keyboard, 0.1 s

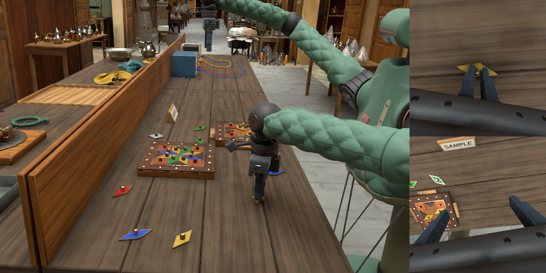R 20 187 1621, 0 100 0, -6 0 100, 110. L 161 479 864, 0 100 0, 33 0 94, 11. Base. Camera 1318, 1 35 94, 100 -3 0

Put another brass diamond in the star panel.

L> r7 x11
